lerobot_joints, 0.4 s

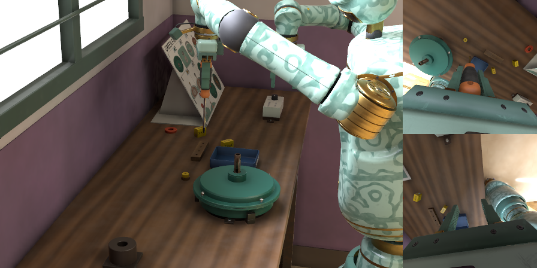R joints 117 75 -91 132 -119 120 -83, 381 -309 192, 0 1 -100, -99 -17 0, 52. L joints 131 2 -105 70 154 -107 119, 536 -16 268, 2 2 -100, 37 -93 -1, 33. Torso joints 233. Base. Camera 10 1611 801, 29 -88 -37, -95 -32 1
{"right_j1.pos": 117.4, "right_j2.pos": 75.2, "right_j3.pos": -91.0, "right_j4.pos": 131.8, "right_j5.pos": -118.8, "right_j6.pos": 119.8, "right_j7.pos": -83.1, "right_grip.pos": 48, "left_j1.pos": 130.7, "left_j2.pos": 2.2, "left_j3.pos": -105.1, "left_j4.pos": 69.5, "left_j5.pos": 153.7, "left_j6.pos": -107.2, "left_j7.pos": 119.0, "left_grip.pos": 30, "t1.pos": 233.5, "forward.pos": 0.0, "left.pos": 0.0, "turn_left.pos": 0.0}

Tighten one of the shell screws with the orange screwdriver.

{"right_j1.pos": 117.1, "right_j2.pos": 75.3, "right_j3.pos": -91.2, "right_j4.pos": 131.3, "right_j5.pos": -119.0, "right_j6.pos": 119.5, "right_j7.pos": -83.6, "right_grip.pos": 48, "left_j1.pos": 130.4, "left_j2.pos": 1.5, "left_j3.pos": -105.2, "left_j4.pos": 68.4, "left_j5.pos": 153.7, "left_j6.pos": -107.5, "left_j7.pos": 118.6, "left_grip.pos": 21, "t1.pos": 233.5, "forward.pos": -52.7, "left.pos": 34.9, "turn_left.pos": 6.4}
